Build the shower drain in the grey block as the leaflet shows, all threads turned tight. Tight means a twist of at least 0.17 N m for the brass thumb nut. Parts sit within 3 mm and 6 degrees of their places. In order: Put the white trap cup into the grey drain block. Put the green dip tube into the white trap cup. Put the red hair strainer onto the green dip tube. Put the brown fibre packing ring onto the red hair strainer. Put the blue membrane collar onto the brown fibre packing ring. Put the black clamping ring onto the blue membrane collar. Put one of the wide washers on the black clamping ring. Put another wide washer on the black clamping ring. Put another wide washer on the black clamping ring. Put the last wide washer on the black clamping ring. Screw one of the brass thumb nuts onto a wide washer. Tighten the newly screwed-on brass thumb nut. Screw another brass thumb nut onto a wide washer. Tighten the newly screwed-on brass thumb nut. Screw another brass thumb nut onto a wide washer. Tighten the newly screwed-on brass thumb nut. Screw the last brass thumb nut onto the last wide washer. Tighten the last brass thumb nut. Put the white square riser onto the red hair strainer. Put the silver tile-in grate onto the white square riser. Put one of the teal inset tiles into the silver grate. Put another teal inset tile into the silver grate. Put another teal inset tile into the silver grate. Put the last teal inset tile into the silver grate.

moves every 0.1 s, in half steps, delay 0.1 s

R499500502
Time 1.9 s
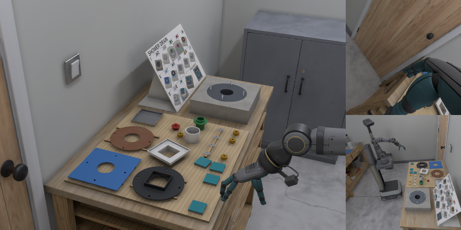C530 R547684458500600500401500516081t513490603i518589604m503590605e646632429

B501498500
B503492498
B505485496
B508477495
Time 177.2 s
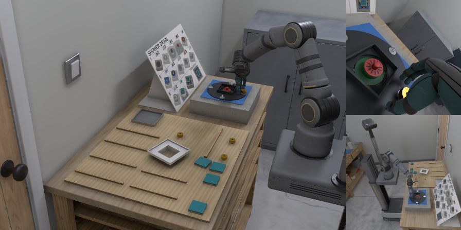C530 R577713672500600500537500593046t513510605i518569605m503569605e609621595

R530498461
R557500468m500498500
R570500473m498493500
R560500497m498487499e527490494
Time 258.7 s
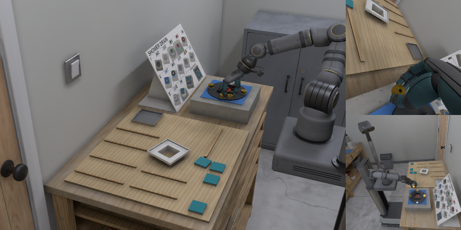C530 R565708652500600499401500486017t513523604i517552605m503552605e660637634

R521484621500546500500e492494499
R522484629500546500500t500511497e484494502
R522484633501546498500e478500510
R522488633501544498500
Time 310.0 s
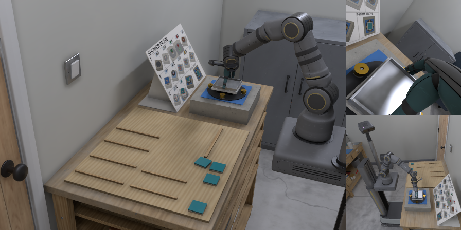C530 R565707679493599508537496593081t513481599i518593602m504594603e609619606

R499502502
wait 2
Rt498509503i499489503m500495501
Rt500503501i500496501m500498500
Rt500499500i500501500m500501500
Rt500499499i500501499m500501499
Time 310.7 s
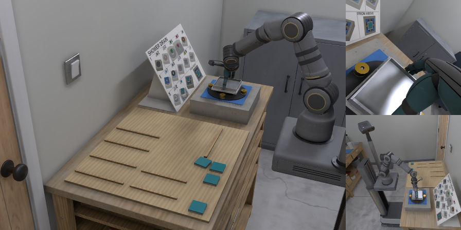C530 R565708679493599507537496593081t513480599i518594602m504594603e609619607

Rt499498499i500501499m500502499
Rt500498498i500502498m500502498
Rt501495496i500510493m500506496
Rt498496496i500511491m500506496
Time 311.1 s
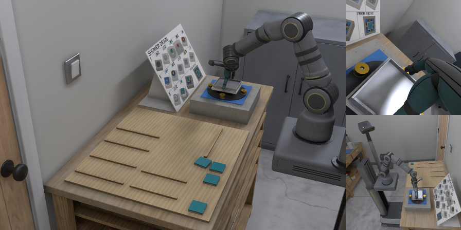C530 R565708679493599507537496593081t512477597i518594602m503597601e609619607

Rt500499498i500509492
Rt500502501i500502497
hold
hold
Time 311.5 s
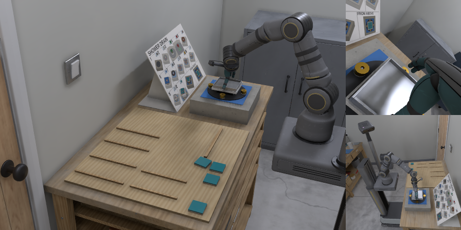C530 R565708679493599507537496593081t512476595i518603595m503602598e609619607

R501500503i500499501
R502498505
R503498508
hold
R502500505
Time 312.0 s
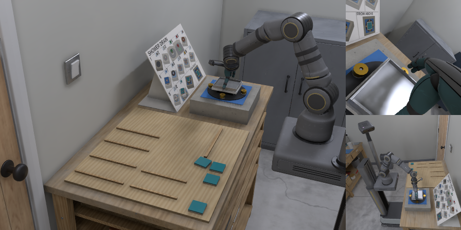C530 R565708680493599507537496593081t513476596i518602596m503602598e609619607

R502500505
hold
hold
hold
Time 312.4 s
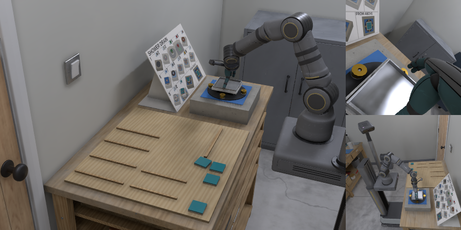C530 R565708680493599507537496593081t513476596i518602596m503602598e609619607

R499492502t500502501i500497502m500497502
R500484500t500508505i500491506m500491506
R500476500t500512507i500488508m500488507
R500470500i500487507m500488506
R499462497i500486504m500487502
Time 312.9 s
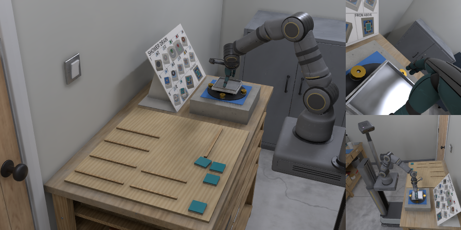C530 R566706680493599507537496593081t513483600i518595601m503595603e610618606

R496454488t500507503i500488502m500488501
R491460459t500511502i500493500m500488500
R486474429t500511501i500495500m500494500
R481494401499500497500t500506500i500496500m500496500
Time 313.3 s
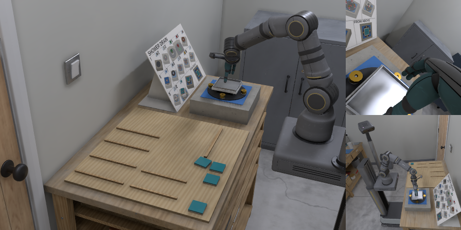C530 R565699678493599508537496593075t512493604i517580605m504580605e613616604

R478510382t500504500
R475522373t500503500i500498500m500498500
R474528370497500497500t500509501i500495500m500496500
R474530370t500502500i500498500m500499500
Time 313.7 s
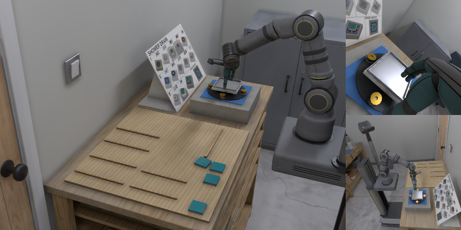C530 R562699659494600508537495593064t513500604i517576605m504576605e616614597

R474530370497500497500t500501500i500501500m500501500
R476528371497500497500i500502500
R476530371m500501500
R476530371497500497500e472508488
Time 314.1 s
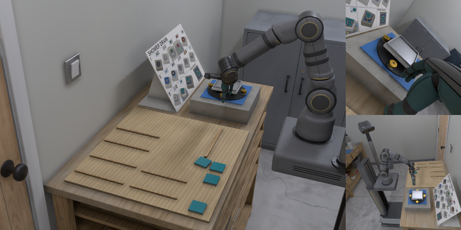C530 R558705636496600507537496593060t513503605i517575605m504575605e615614593

R474530370
R474528370496500498500
R474528370494500498500
R474530370
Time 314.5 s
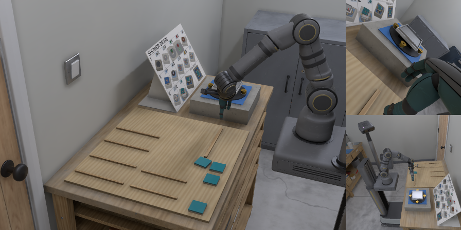C530 R553710613497600506537496593060t513503605i517575605m504576605e609616590

R474530370497500497500
R474530370497500497500
R476528371
R476530371496500498500
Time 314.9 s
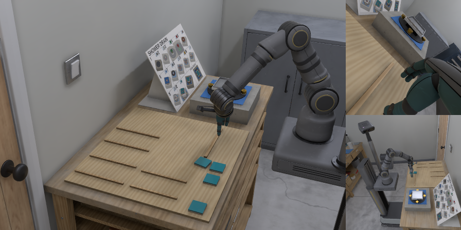C530 R549715590499600504537497593060t513503605i517575605m504576605e600621586

R477530373
R477532380496500498500
R479532394e452556458
R486532425
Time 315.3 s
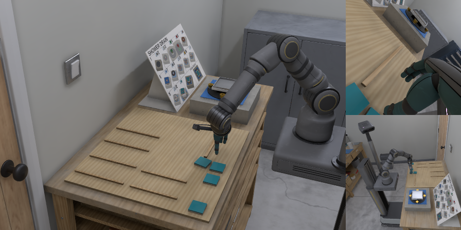C530 R545720568500600503537497593060t513503605i517575605m504576605e591629577

R493530456
R497520481
R499510493
hold
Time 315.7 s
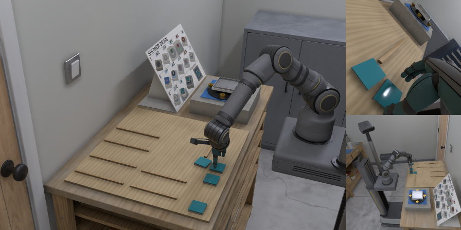C530 R544725557500600502537498593060t513503605i517575605m504576605e586635573

R499500502500500500500
hold
hold
R501508503
R501520503500502500500
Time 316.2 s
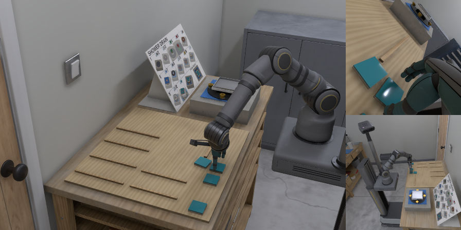C530 R544726557500600502537498593060t513503605i517575605m504576605e585636573

R499528502
R499528502
R499520502
hold
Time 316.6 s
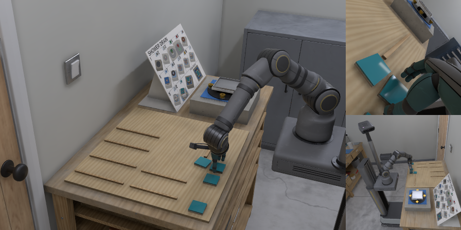C530 R543730557500600503538497592060t513503605i517575605m504576605e584638572

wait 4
R501498503
hold
hold
Rt500505500i500495500m500495500
hold
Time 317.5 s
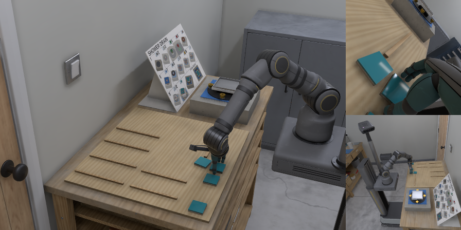C530 R544731557500600503538497592060t513503605i517575605m504576605e584639572

Ri500495500m500495500
Rt500504500i500495500m500495500
Rt500504500i500495500m500495500
Rt500504500i500495500m500495500
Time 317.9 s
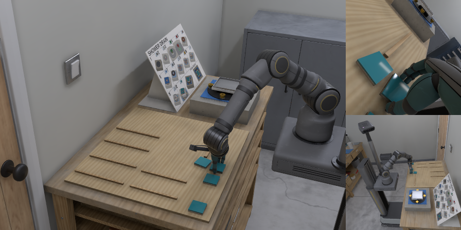C530 R544731557500600503538497592048t513509605i517569605m504569605e584639572

Rt500499500i501500500m500495500
Rt500503500i500498500m500499500
Rt500508500i500496500
hold
Rt500508499m500498499
Ri500495499m500497499
hold
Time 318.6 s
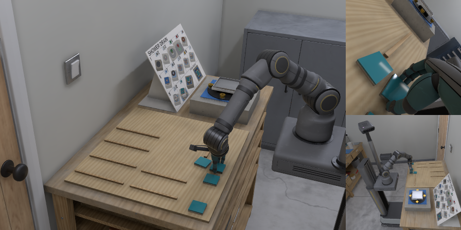C530 R544731557500600503538497592045t513510604i518567605m504567605e584639572

hold
R501494503
R501490503
R501482503
R500478504
R501470509
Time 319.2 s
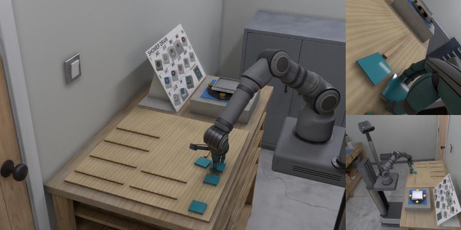C530 R544730557500600503538497592045t513510604i518566605m504567605e584638572

R502464520
R506462544498500499500
R509462571
R513462599497500501500
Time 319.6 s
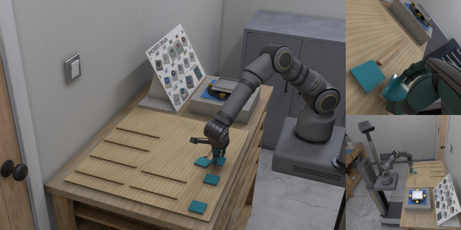C530 R544725560500600502538498593045t513510604i518566605m504567605e587634574

R515464619497500501500
R516466632495500502500
R518466638
R518466638495500502500
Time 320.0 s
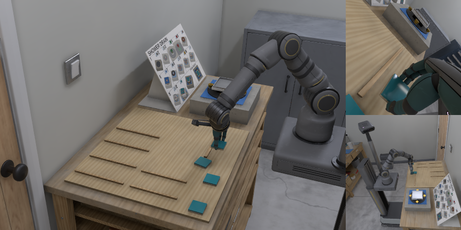C530 R546719578500600500538500593045t512510604i518566605m504567605e594625582

R518468638
R518468638497500503500
R518468638497500503500
R518468638495500502500
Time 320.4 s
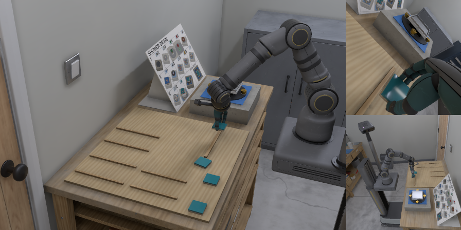C530 R549713602498600497538503593045t512510604i518566605m504567605e604618589

R518468638
R516468639495500502500
R516466637
R518466638497500503500e516498535
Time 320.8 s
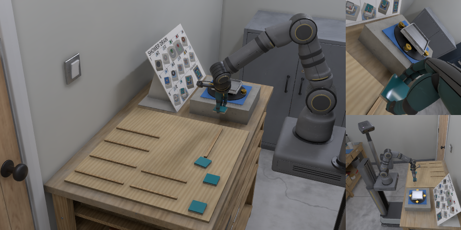C530 R551708626497600494538507592045t512510604i518566605m504567605e610616594

R518468638497500503500
R518468638
R516470637497500503500
R517472631497500501500
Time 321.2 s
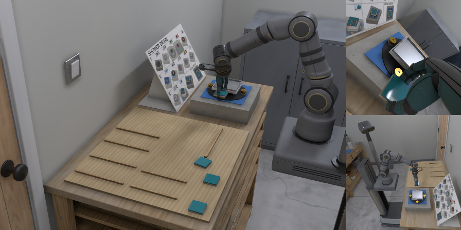C530 R554702649496600491538510592045t512510604i518566605m504567605e612616600

R516480622497500501500
R512494600497500501500
R509508577
R505522545
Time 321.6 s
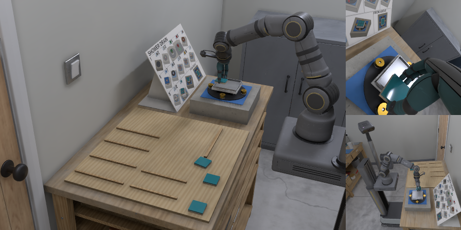C530 R556698671495599489538512592045t512510604i518566605m504567605e610619608

R503526523
R501520507
R501510503
hold
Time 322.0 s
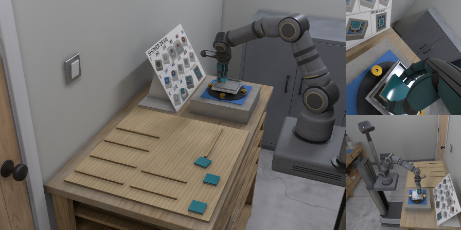C530 R557702677495599489538512592045t512510604i518566605m504567605e608621611

Rt501508500
R500500500
hold
hold
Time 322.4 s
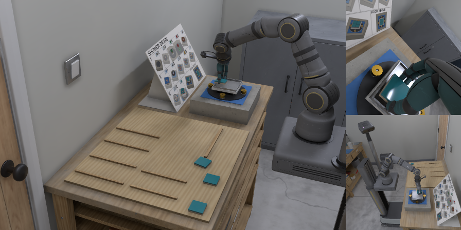C530 R557703677495599489538512592045t513510605i518566605m504567605e608621611

hold
R498500499
hold
hold
R500500500
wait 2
R502500501499500502500
R502502501
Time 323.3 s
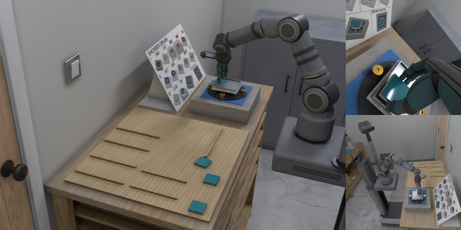C530 R557703676495599489538512592044t513510605i518566605m504567605e607621611

hold
R499504502
R499506502
R500506500
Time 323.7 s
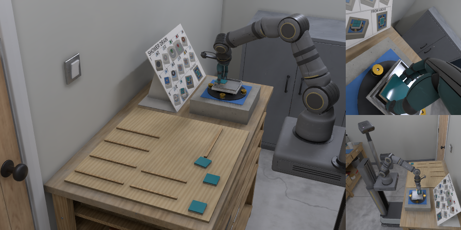C530 R557703676494599489538513592044t513510605i518566605m504567605e608621611

R500508500
R500510500
R500512500
R500510500
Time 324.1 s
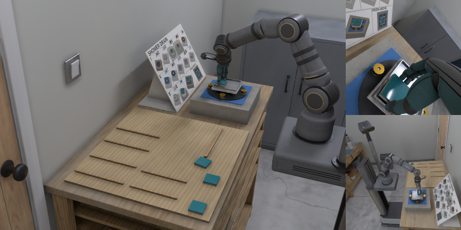C530 R557705676494599489537513592044t513510605i518566605m504567605e607622611

R500506500
hold
hold
hold
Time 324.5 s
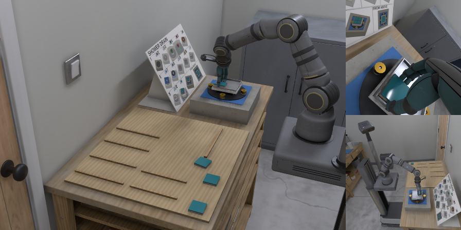C530 R557706676494599489538513592045t513510605i518567605m504567605e607622612

Rt500504500i500498500m500499500
Rt501500500i500499500m500499500
Rt500499500i500501500m500501500
Rt500498500i500502500m500502500
Rt500498500i500503500m500503500
Rt500497500i500503500m500503500
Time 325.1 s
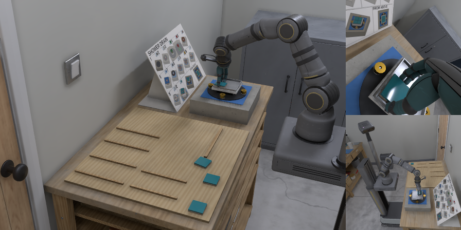C530 R557706676494599489537513592048t513508605i518568605m504569605e607622612

Rt500498500i500504500m500503500
hold
Rm500502500
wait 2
R499492502t500497500i500503500m500503500
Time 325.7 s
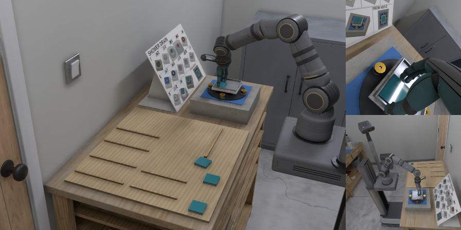C530 R557706676494599489537513592054t513506605i518572605m504572605e607622612

R499484502m500503500
R500476500
R501474498
R499472493498498499500
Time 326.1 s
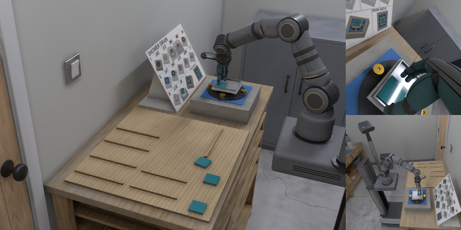C530 R557704676494599489537513592059t513503605i518575605m504575605e607621611

R494472482500496500500
R489480459500490500500
R483492432503484499500
R477504406503474499500
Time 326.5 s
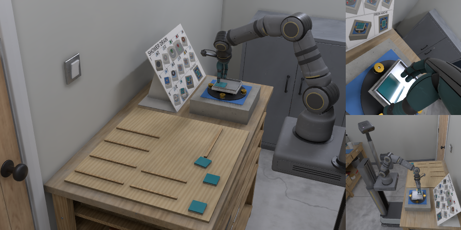C530 R556700672494599488534513593060t513503605i518575605m504575605e609619609

R472514391503468499500
R471518384503464499500
R471522382503462497500
R471522384503458497500
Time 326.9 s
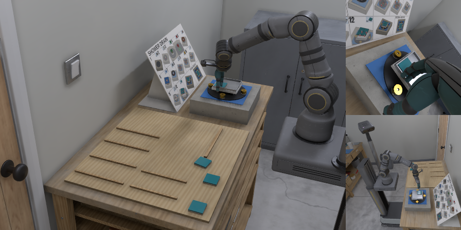C530 R552702653497599490516510598060t513503605i518575605m504575605e613616601

R473522389504458500500
R473520393504458500500
R474518396504458502500
R473518398502458501500
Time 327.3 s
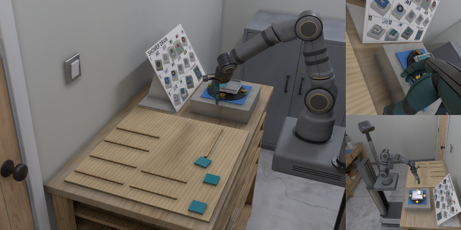C530 R547706634500600493491507599060t513503605i518575605m504575605e615614595

R475518399502458501500
R476520401504458502500
R476520401504458502500
R475520400504458502500
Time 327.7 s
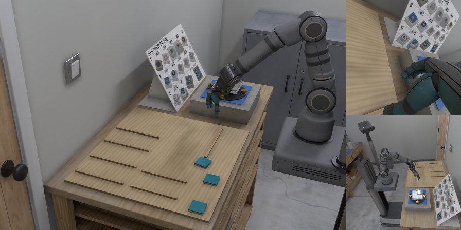C530 R543709616501600495466505594060t513503605i518575605m504575605e616613592

R475520399504460502500
R474520396504460502500
R473520393504458502500e477508493
R473520389504458502500
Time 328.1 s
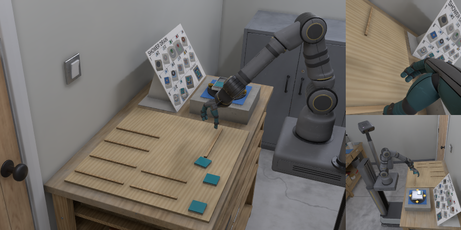C530 R539712600501600498447502585060t513503605i518575605m504575605e614614589

R472522386503458503500
R471524382501460503500
R473528384501464503500
R475534399501470503500
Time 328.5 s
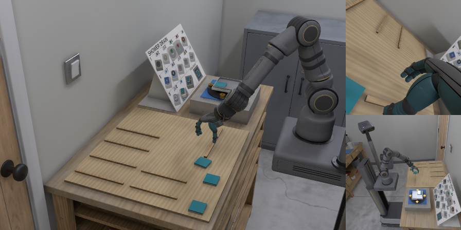C530 R534716578500600501426499567060t513503605i518575605m504575605e609616587

R480540418501474503500
R487542447499482502500
R494540474499490502500
R497526492
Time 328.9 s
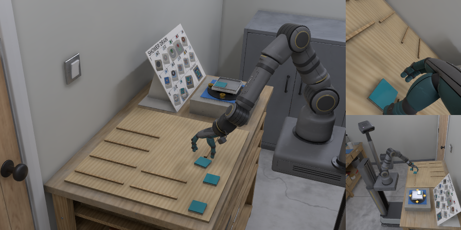C530 R531723564499600501417498555060t513503605i518575605m504575605e601620584

hold
hold
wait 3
R501498503
R500498504
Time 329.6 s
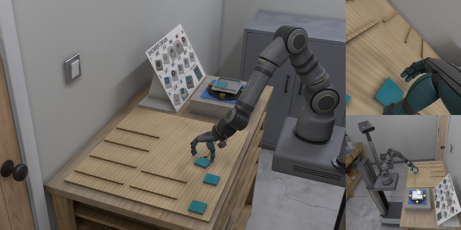C530 R531726564498600501416498555060t513503605i518575605m504575605e598622583

hold
hold
hold
R502510501
R502520501
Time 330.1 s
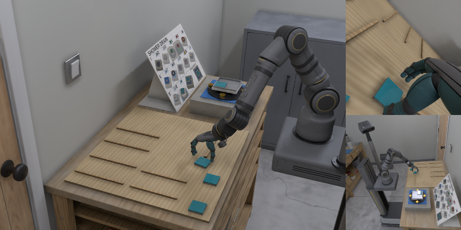C530 R531726564498600501416498555060t513503605i518575605m504575605e598622583

R502530501
R501530503
R501520503
hold
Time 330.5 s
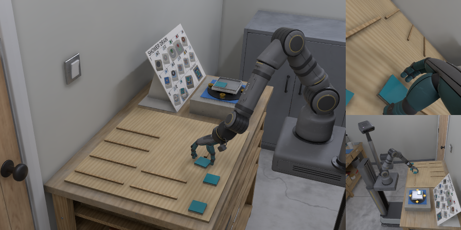C530 R531729564498600501416498555060t513503605i518575605m504575605e596624582

hold
hold
Rt500501500i500496500m500497500
Rt500504500i500494500m500495500
Rm500495500
